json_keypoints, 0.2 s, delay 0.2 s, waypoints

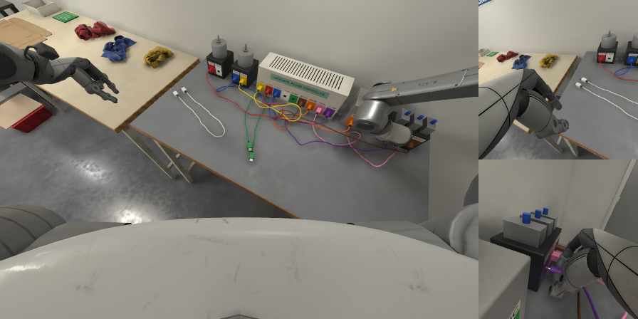R 492 -602 855, 24 -42 -88, -49 -83 26, 1, tips 18 39 122, 19 63 123, 7 49 67, -11 47 60. L 528 390 1050, 9 -33 -94, -97 -26 0, 11, tips 15 -31 135, 17 -70 136, 7 -47 81, -11 -43 72. Base. Head 0 62. Camera 118 1 1390, 47 0 -88, 0 -100 0
{"right": {"points": [463.2, -551.6, 960.2, 496.9, -593.0, 852.1, 486.4, -610.6, 857.7], "thumb": [17.8, 38.8, 121.7], "index": [19.5, 63.5, 123.4], "middle": [7.1, 49.2, 67.1], "ring": [-10.9, 47.1, 60.3]}, "left": {"points": [517.7, 429.6, 1162.4, 513.4, 386.2, 1049.5, 543.2, 394.1, 1049.6], "thumb": [15.3, -31.3, 134.7], "index": [16.5, -70.0, 135.6], "middle": [6.9, -46.7, 80.6], "ring": [-10.6, -43.3, 71.7]}, "base": [0.0, 0.0, 0.000], "head": [-0.001, 1.081]}

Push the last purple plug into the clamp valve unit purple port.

{"right": {"points": [465.7, -552.4, 960.7, 499.0, -594.1, 852.8, 489.2, -610.7, 858.0], "thumb": [20.8, 57.9, 113.5], "index": [22.4, 44.1, 113.0], "middle": [7.1, 47.9, 68.3], "ring": [-10.9, 47.1, 60.4]}, "left": {"points": [517.9, 428.4, 1162.8, 513.4, 385.2, 1049.8, 543.4, 393.2, 1049.8], "thumb": [14.8, -31.2, 134.7], "index": [15.8, -70.1, 135.8], "middle": [6.9, -47.0, 79.8], "ring": [-10.6, -43.3, 71.8]}, "base": [0.3, 0.1, 0.000], "head": [-0.013, 1.075]}
